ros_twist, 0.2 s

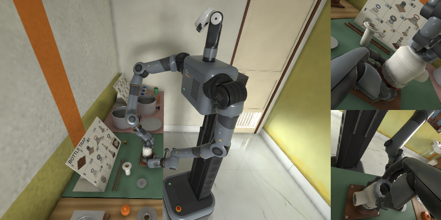R 366 -78 156, -1 0 -100, -71 70 0, 47, tips 17 14 124, 26 77 124, 6 79 125, -13 40 63. L 366 -67 42, 16 -91 -37, -97 -22 12, 35, tips 16 -12 124, 27 -82 125, 6 -45 64, -14 -43 57. Base. Camera 501 663 930, -28 -79 -54, -95 30 4

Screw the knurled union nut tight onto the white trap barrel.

right_twist: {linear: {x: -0.004, y: 0.007, z: 0.003}, angular: {x: 0.01, y: 0.04, z: -2.00}}
right_gripper: {position: 0.033}
right_thumb: {thumb_x: 0.000, thumb_y: 0.000, thumb_z: 0.000}
right_index: {index_x: 0.000, index_y: 0.000, index_z: 0.000}
right_middle: {middle_x: 0.000, middle_y: 0.000, middle_z: 0.000}
right_ring: {ring_x: 0.000, ring_y: 0.000, ring_z: -0.008}
left_twist: {linear: {x: 0.000, y: 0.000, z: 0.000}, angular: {x: 0.00, y: 0.00, z: 0.00}}
left_gripper: {position: 0.020}
left_thumb: {thumb_x: 0.000, thumb_y: 0.000, thumb_z: 0.000}
left_index: {index_x: 0.000, index_y: 0.000, index_z: 0.000}
left_middle: {middle_x: 0.000, middle_y: 0.000, middle_z: 0.000}
left_ring: {ring_x: 0.000, ring_y: 0.000, ring_z: 0.000}
cmd_vel: {linear: {x: 0.000, y: 0.000}, angular: {z: 0.00}}
